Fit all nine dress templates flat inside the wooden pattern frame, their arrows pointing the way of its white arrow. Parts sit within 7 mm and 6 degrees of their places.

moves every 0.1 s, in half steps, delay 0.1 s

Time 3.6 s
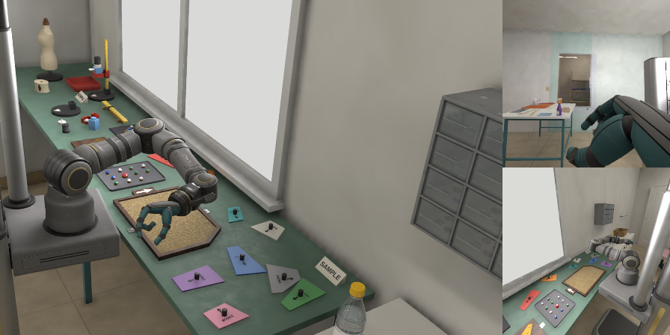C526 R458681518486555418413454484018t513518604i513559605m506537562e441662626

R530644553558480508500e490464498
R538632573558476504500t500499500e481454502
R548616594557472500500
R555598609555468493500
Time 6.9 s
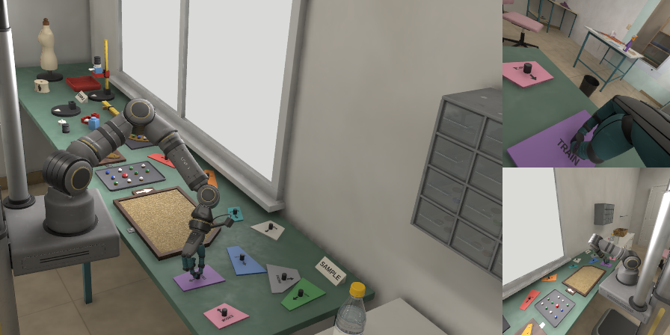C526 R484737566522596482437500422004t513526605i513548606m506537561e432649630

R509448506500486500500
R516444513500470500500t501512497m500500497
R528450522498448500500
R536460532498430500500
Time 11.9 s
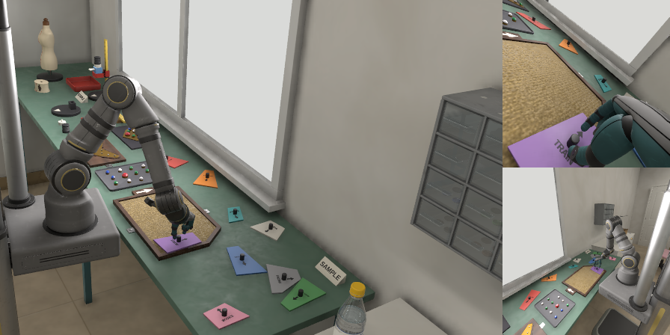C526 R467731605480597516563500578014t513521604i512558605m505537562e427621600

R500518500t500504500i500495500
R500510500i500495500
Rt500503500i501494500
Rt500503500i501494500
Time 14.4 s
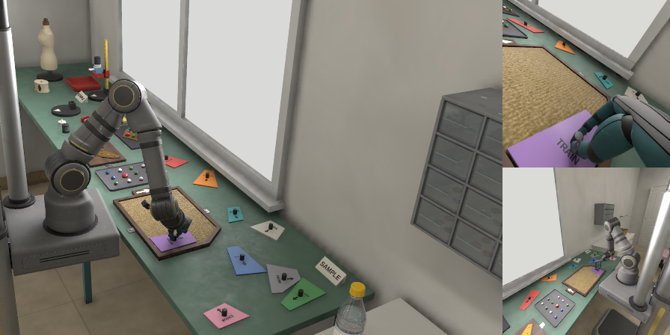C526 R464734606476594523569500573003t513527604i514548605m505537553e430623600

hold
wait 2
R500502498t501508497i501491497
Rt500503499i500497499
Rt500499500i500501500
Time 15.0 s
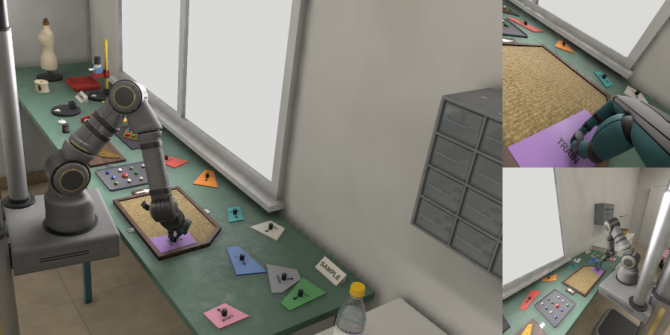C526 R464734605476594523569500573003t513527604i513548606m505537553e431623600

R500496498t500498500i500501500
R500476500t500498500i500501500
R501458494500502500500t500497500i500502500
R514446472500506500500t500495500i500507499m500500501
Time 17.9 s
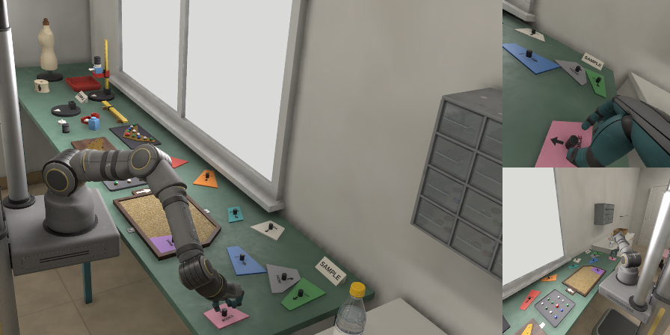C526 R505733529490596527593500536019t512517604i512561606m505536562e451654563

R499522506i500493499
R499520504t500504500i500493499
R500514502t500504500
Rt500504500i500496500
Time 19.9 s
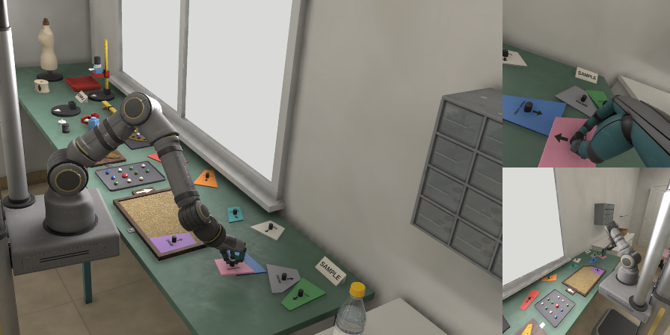C526 R508724568502596529600499496003t513528604i513549605m505537555e440630593

R478500653500548500500t501511497m500501498
R473500652500548502500e419472577
R463502650500548502500
R455502648500548502500
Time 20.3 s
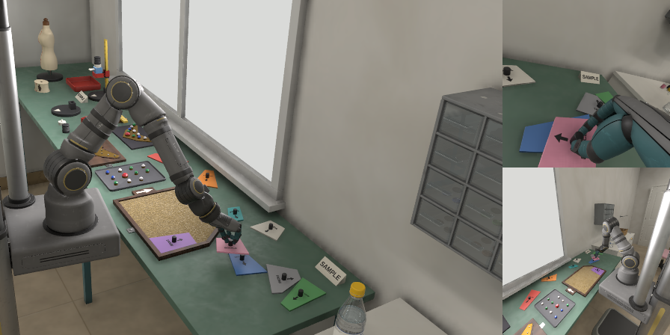C526 R505723592510596527595499469003t513528604i513549605m505538553e428623605

R447502646500548500500
R439500645500548500500
R433500643500548500500
R428498640500548500500
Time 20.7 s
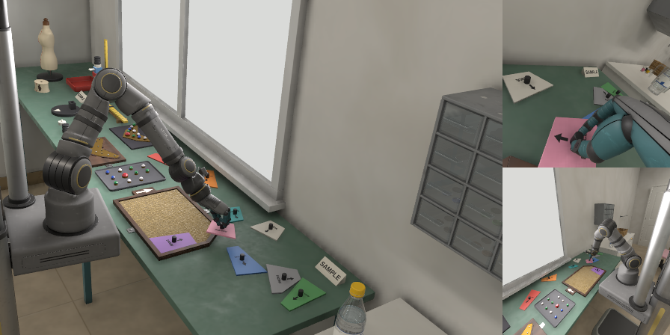C526 R497724614517596523584499445003t513528604i513549605m505538553e413624621

R420500637500546500500e407532556
R415500632500546500500e419530544
R410500628500544500500e431530535
R407498624500544500500e442534531
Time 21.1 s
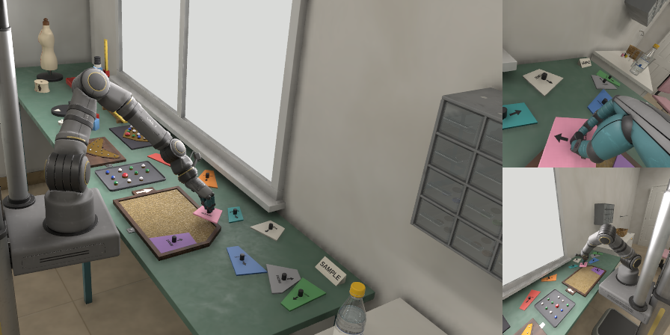C526 R485724636522596518567499426003t513528604i513549605m505538553e398629631

R403500621498544500500e451538531
R402500618498544500500
R400500616500544502500
R399502612500542502500
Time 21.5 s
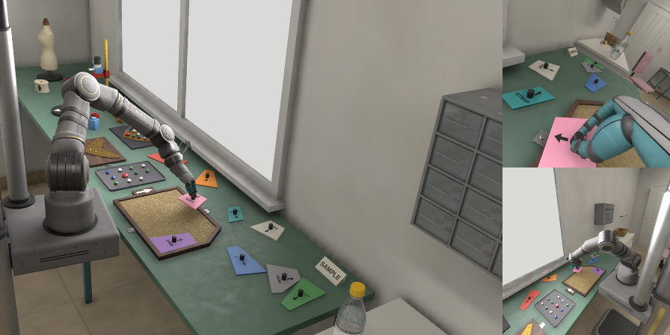C526 R470724655527596512547498412003t513528604i513549605m505538553e389635636

R405510603500538502500
R416524591500534502500
R440538563500524502500
R466546538
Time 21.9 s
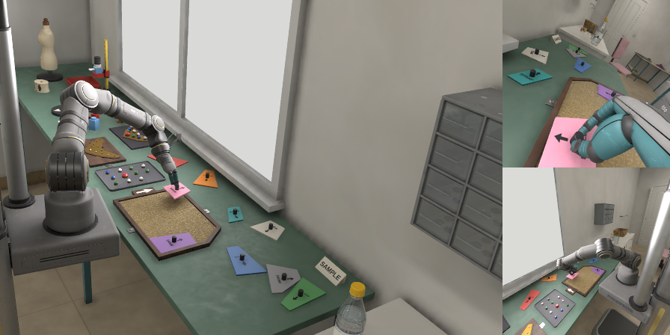C526 R455726672528596506527498404003t513528604i513549605m505538553e386643642

R485536515500506500500
hold
hold
R502502498
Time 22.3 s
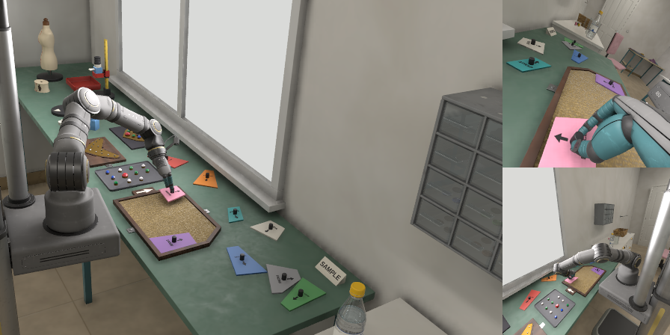C526 R452731675528596504523497403003t513528604i513549605m505538553e386649645

R502500498
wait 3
R502498498
hold
hold
R501504496502500500500
R501510496
R500514498
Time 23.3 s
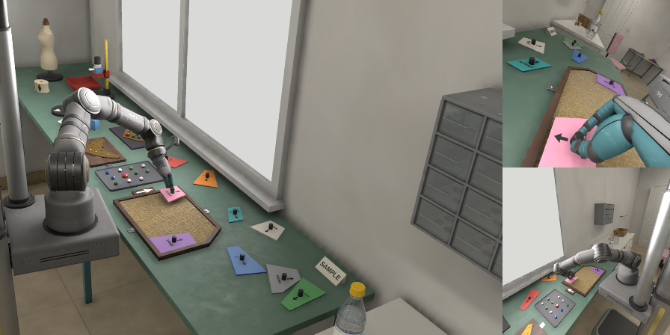C526 R452731675528596505523498403003t513528604i513549605m505538553e386649645

R500514498502502502500
R501510504
R503506507
R504502509500500500500
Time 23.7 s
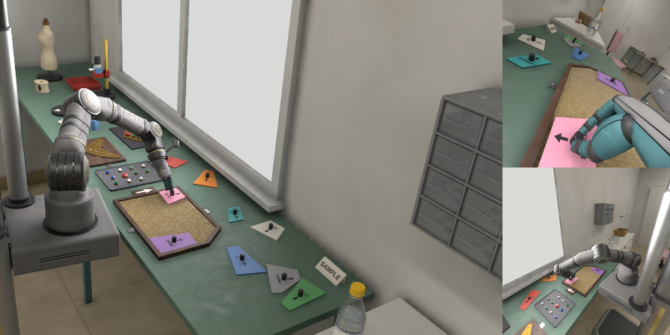C526 R452734675528596505523499403003t513528604i513549605m505538553e387650645

R504502509
hold
hold
hold
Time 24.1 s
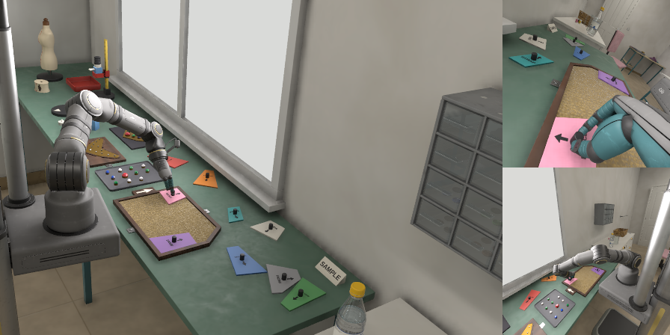C526 R452734676528596505522499403003t513528604i513549605m505538553e388652646

hold
R502500500t501505499i501495499
R502502500t500499500i500499500
R502500500i500501500
R502496500t500498500i500501500
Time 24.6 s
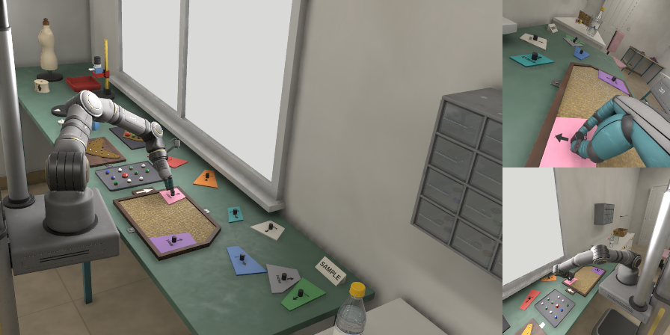C526 R452734676528596505523499403004t512527605i513550606m505538553e388652646

R502478500t500498500i500502500
R505456497t500497500i500502499
R523436488500496498500t501492500i500509499m500499504
R546426475501492496500m500499503
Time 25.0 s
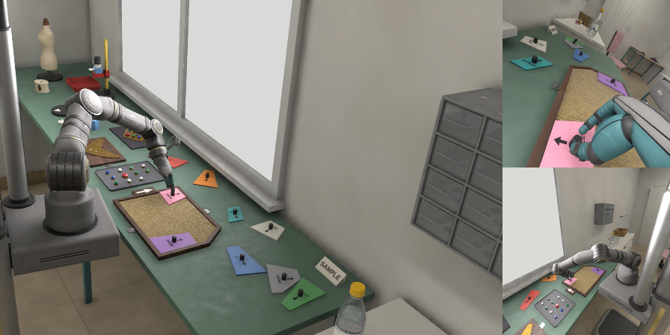C526 R452731677528596505523499403008t512524605i513553605m505538553e388651645

R578440461501486494500m500499507
R603462448503482495500m500499506
R620482441503480495500t500499500m500500505
R627492439504480493500m500500503
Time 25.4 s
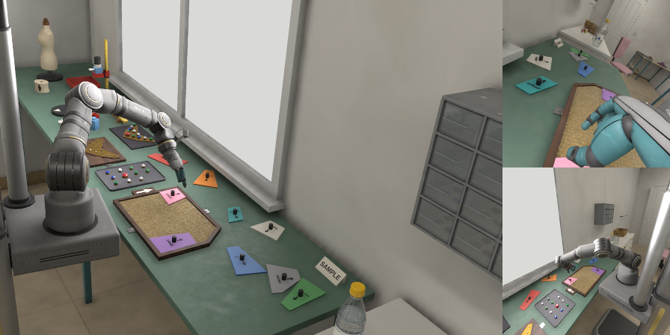C526 R464722671530595509530499405018t513518604i513561605m505536560e389644642

R630498437504482493500
R628498435504482493500
R628500435504484493500
R628498437503484495500
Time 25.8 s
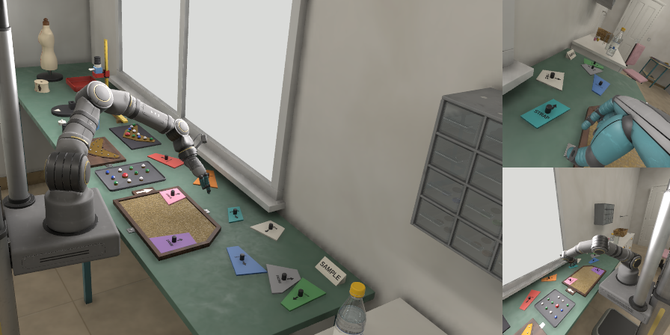C526 R485721661532594513539500408018t513518605i513561605m505536562e397642641

R630500437503486495500
R630498437503488495500
R630500437503490495500
R628500437503490496500
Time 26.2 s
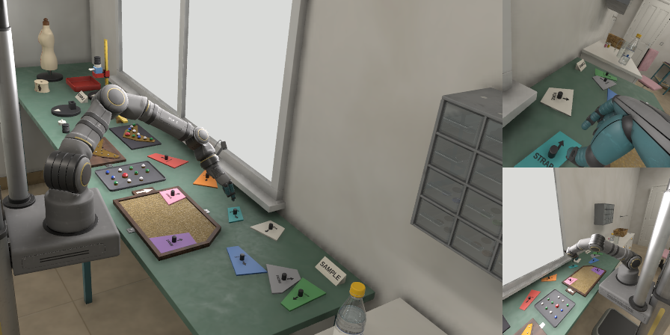C526 R505721652533593517546500411018t513518605i513561605m505536562e409643640

R628502437503492496500
R626510436503492496500
R618528443
R602548450500496498500
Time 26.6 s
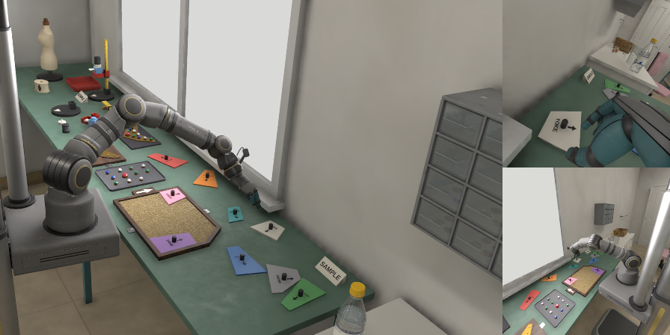C526 R525722642534592520550500414018t513518605i513561605m505536562e423647636

R573560464
R541562478
R519544490
hold
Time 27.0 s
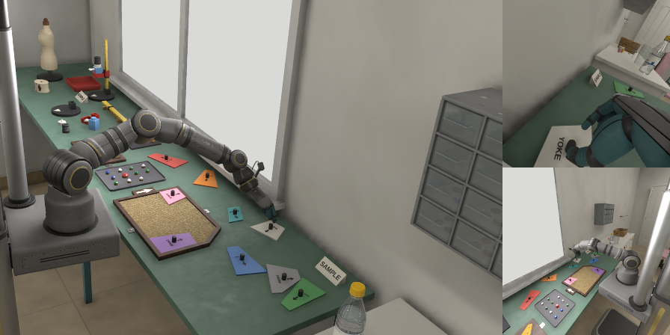C526 R537731637534592520551500414018t513518605i513561605m505536562e435657631

hold
hold
hold
R502510502t500503500i500499500
R504518503t500505500i500497500
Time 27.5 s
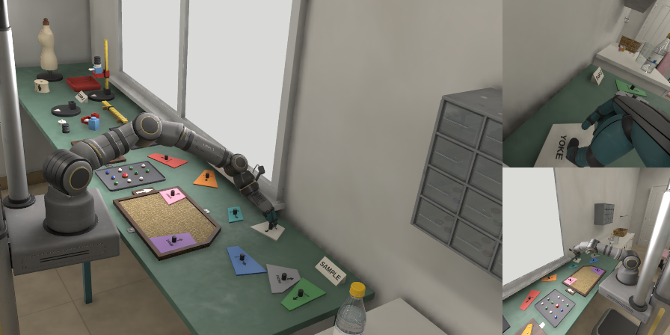C526 R537733637534592520551500414018t513518605i513561605m505536562e436659631

R504524503t500505500
R502520500t500505500i500497500
R500514500t500504500i500497500
Rt500504500i500497500
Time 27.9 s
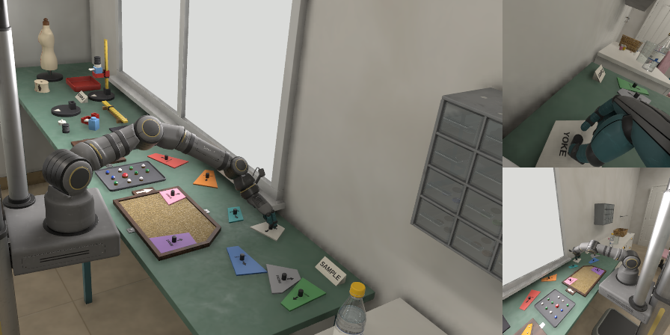C526 R538736637534592520551500414012t513523605i513558605m505536562e437662631

Rt500504500i500497500
Rt500504500i500497500
Rt500504500i500497500
Rt500504500i500497500
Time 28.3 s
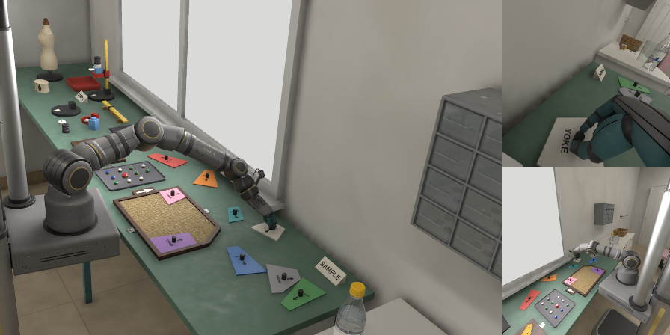C526 R538737637534592520551500414006t513527605i513555605m505536562e437663631

Rt500505500i500497500
R500496498t500501499i500499500
R500480498t500505498i501496499m500500499
R500460498t500508496i501491497m500500497
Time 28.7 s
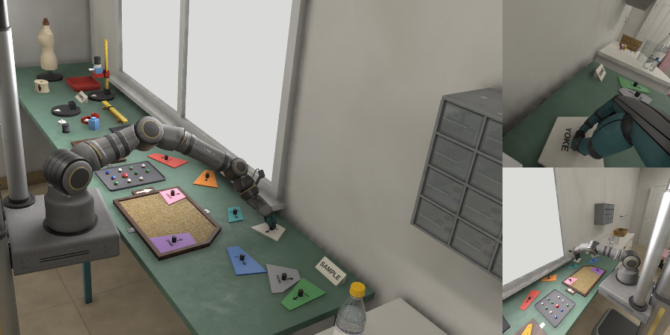C526 R538737637534592520551500414002t513530605i513554605m505536562e437662631

R498428500t500510497i501490497
R488406500500496500500t501509497i501490497m500500497
R445414499500486498500m500500497
R396438501500472500500
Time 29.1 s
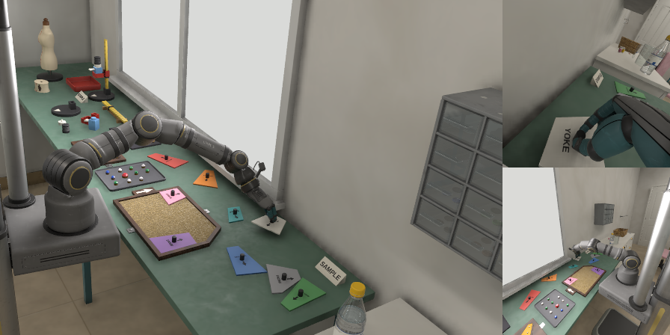C526 R537728637534592521552500414001t513531604i513553605m505536559e435657631

R353468502500454500500m500500497
R332486504500436502500
R331498506498418502500
R338504511498404502500m500500498
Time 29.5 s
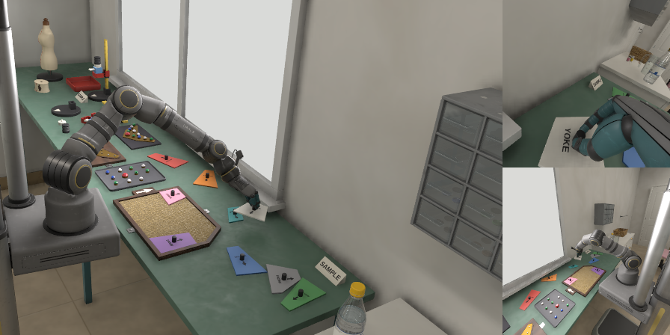C526 R519720638530591527568499427001t513531604i513552605m506536556e419638632

R357504517498396502500
R377504521500392502500e492424402
R397500525500390502500
R412500529500390500500m500501499
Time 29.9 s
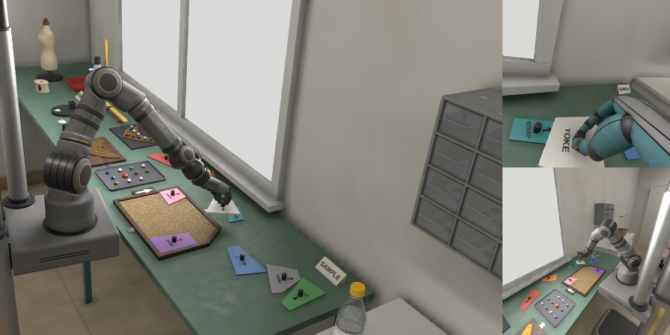C526 R495721640512592537596499472001t513531604i513552605m506536554e409623621

R426496530500390500500
R436496532500390500500e537494461
R444498531500390500500
R449500530500390500500
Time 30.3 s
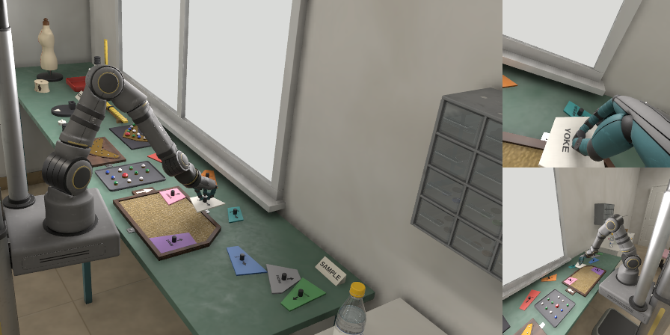C526 R481720645490592537595498531001t513531604i513552605m506537553e414617609

R455502529500390500500
R459502528500392500500
R463506529498392500500
R467510530498394500500
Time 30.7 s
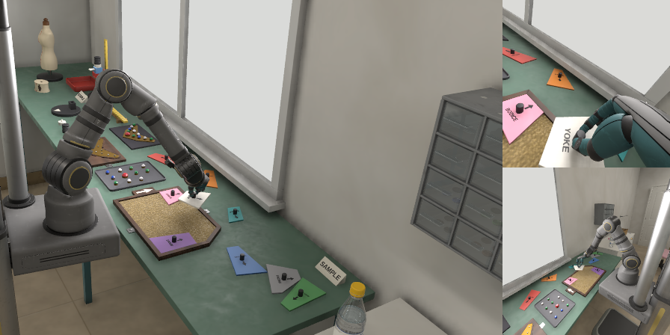C526 R472720650472593525561497579001t513531604i513552605m506537553e420621611

R470514528500400500500
R474520527500408500500
R477528522500424500500
R482534517500438500500
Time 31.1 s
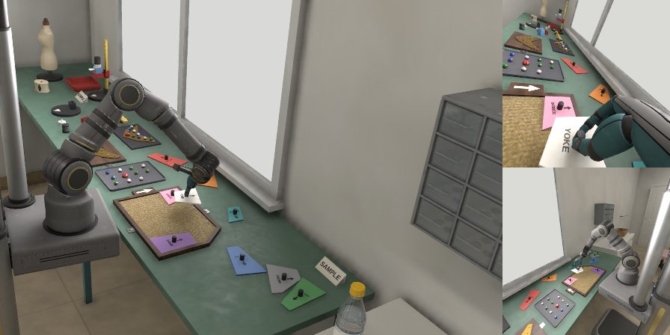C526 R467722654463593506510498600001t513531604i513552605m506537553e427628616

R487542512502458500500
R492546507502474500500
R497536504
hold
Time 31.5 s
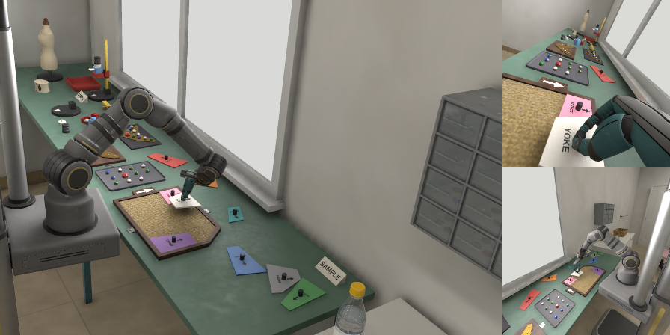C526 R464729657463593495481498598001t513531604i513552605m506537553e431636620

hold
hold
hold
R501504496500506498500
R499508494502512498500
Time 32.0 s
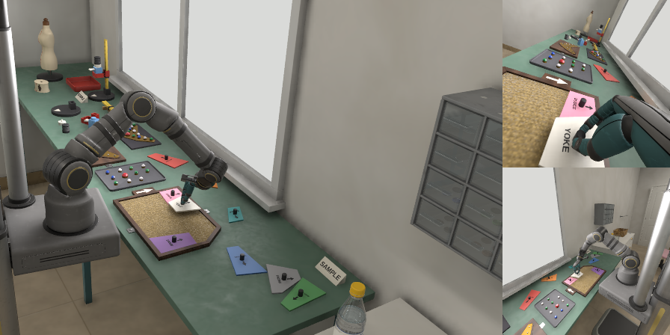C526 R464731657463593495479497598001t513531604i513552605m506537553e432638621

R499510494502512498500
R499510496
R500510498
R500510500
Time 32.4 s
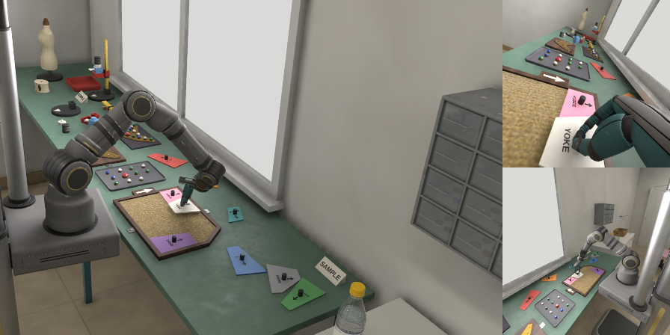C526 R464733656464593498485497599001t513531604i513552605m506537553e432637621

R501508504
R502506511
R501504513
R501502513
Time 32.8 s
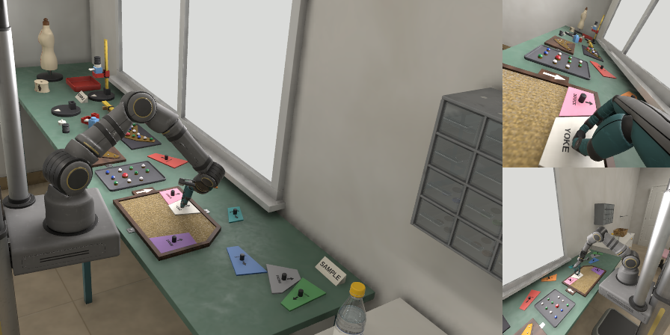C526 R464734657464593498485496599001t513531604i513552605m506537553e433638621

hold
R501500504
hold
hold
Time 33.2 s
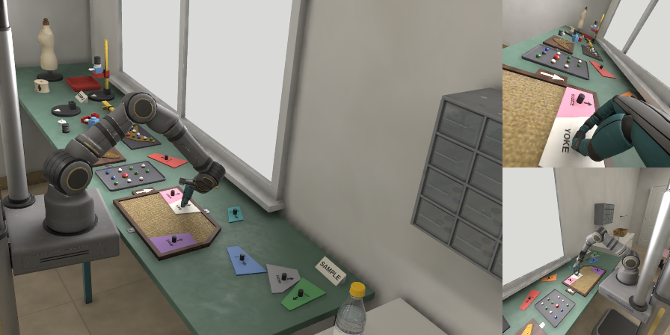C526 R464735658464593498485497599002t513530604i513552605m506537553e433639622

R500502500t501505499i501496499
Rt500501500i500501500
Rt500499500
R500496500t500499500i500502500
R500476500t500498500i500502500
R501450504500502500500t500498500i500503500
R503424523500510500500t500490499i500508500m500499504
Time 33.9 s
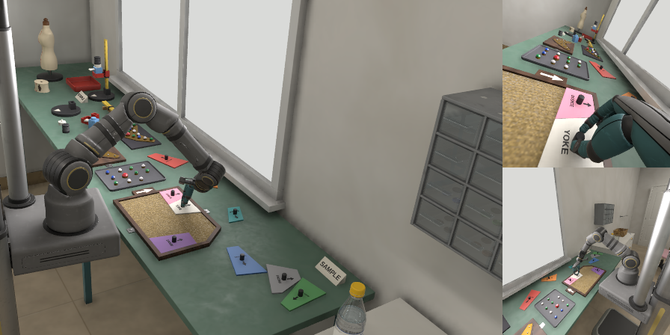C526 R464733659464593498485496599006t513527605i513554605m506537553e433639622

R504410548498520500500t500490500i500506501m500500505
R508422591498536500500t500493500m500500506
R512442629498552500500t500497500m500500505
R514468658498562502500m500500504
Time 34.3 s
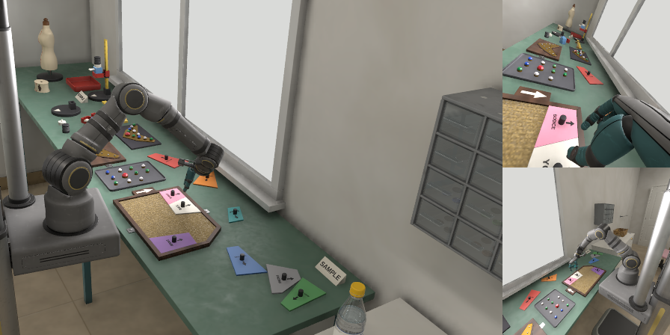C526 R465721667464593501497498600018t513518604i513561606m506537558e427632620

R515484671498568502500m500500503
R517494675500570502500
R517498675500572500500
R514500668500568500500
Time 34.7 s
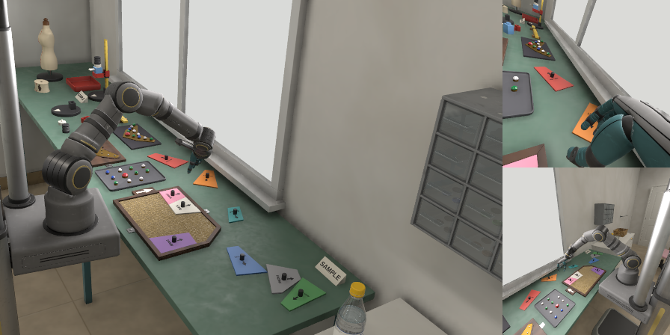C526 R468718694466593512532500595018t513518604i513561606m506537562e422634627

R513502654500564500500
R509510622502550500500
R506520587502536498500
R504520550502520498500
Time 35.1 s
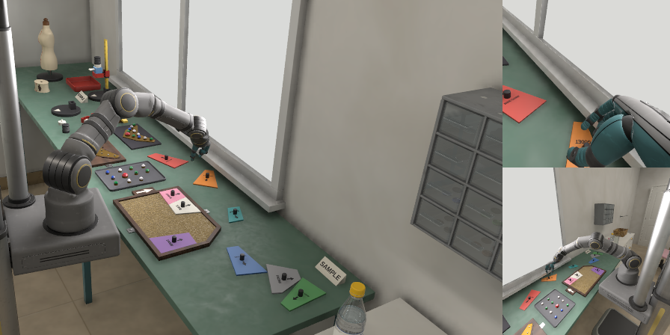C526 R469719718470593522561501579018t513518604i513561606m506537562e416643637

hold
hold
hold
hold
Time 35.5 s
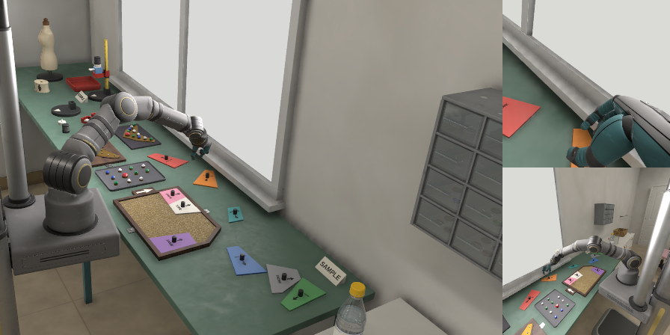C526 R470721723472593524566500575018t513518604i513561606m506537562e415648640

B500501501
B499510508
B498525519
B497540531
B496547537
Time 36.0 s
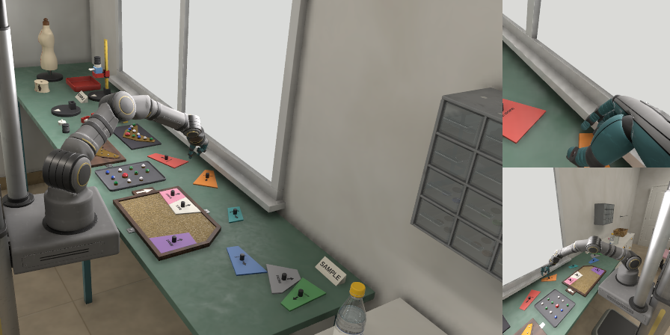C526 R465721728472593524564500577018t513518604i513561606m506537562e412648644

R498500501 B496545536
B497535528
B499518515
hold
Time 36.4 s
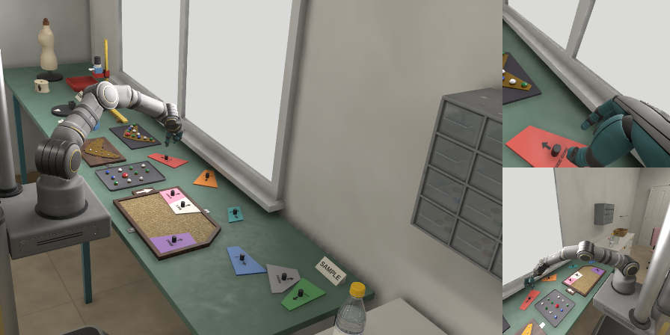C526 R439721752470593520556500583018t513518604i513561606m506537562e395648662

hold
hold
hold
hold
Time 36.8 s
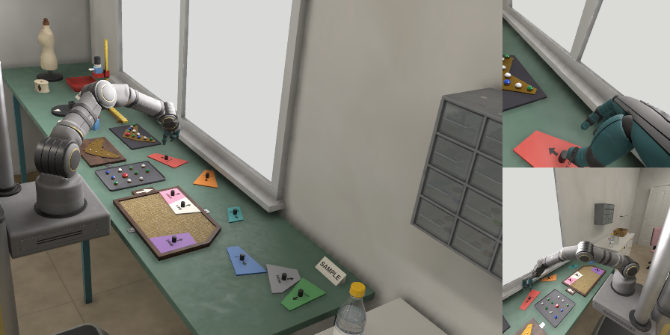C526 R438721752470593520556500583018t513518604i513561606m506537562e394648663

hold
R503512499t500499500i499501499
R503526499t500497500i499503499
R503546499
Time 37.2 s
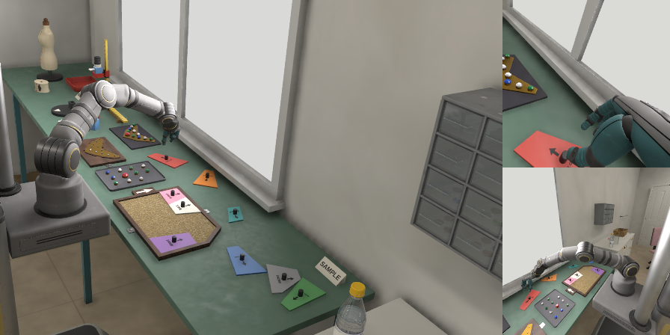C526 R438722753470593520556500583019t513518604i513561605m506537562e394648663

R503556499
R501556498
R501548498t500499500
R501530498
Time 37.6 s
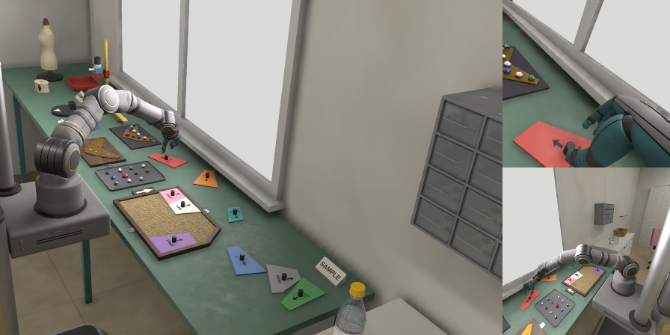C526 R438730753470593520556500583022t513515604i512564605m506537562e396652665

hold
hold
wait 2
R497508501t500505500i500496500
R496516501
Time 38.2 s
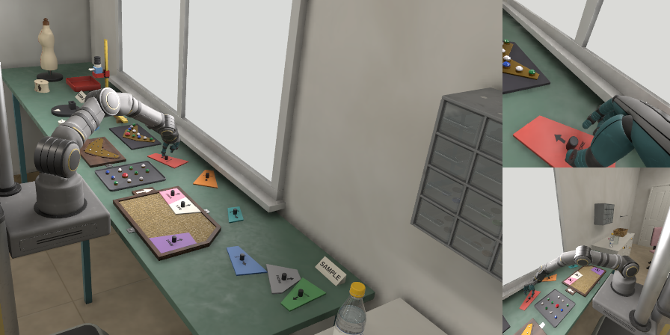C526 R438733753470593520556500583023t512515604i512564605m506537562e397654665

R495522502i500496500
R498520499t500504500i500496500
R500512500t500503500i500496500
R501506498t500503500i500496500
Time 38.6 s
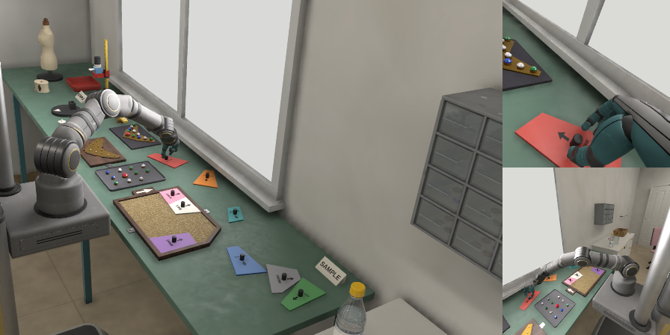C526 R437736753470593520556500583016t513520604i512559605m506537562e397656666

Rt500504500i500496500
Ri500496500
Rt500504500i500496500
Rt500504500i501496500
